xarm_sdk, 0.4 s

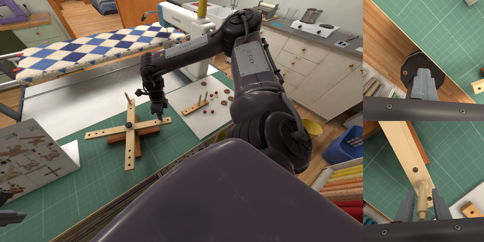R 479 -253 144, 0 1 -100, 65 -76 0, 28. L 384 265 263, 0 0 -100, 50 -86 0, 0. Base. Head -44 54. Camera 109 -50 658, 42 -41 -81, -69 -72 0
right.set_servo_cartesian([478.5, -252.8, 143.7, -179.7, -0.4, 40.9])
right.set_gripper_position(220)
left.set_servo_cartesian([384.4, 265.3, 262.8, 179.9, -0.2, 30.3])
left.set_gripper_position(0)
base.move(0.0, 0.0, 0.0)
head.move(-43.8, 54.1)

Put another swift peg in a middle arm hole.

right.set_servo_cartesian([479.1, -252.5, 144.0, -179.9, -0.1, 40.8])
right.set_gripper_position(278)
left.set_servo_cartesian([384.2, 264.8, 263.0, 180.0, -0.2, 30.3])
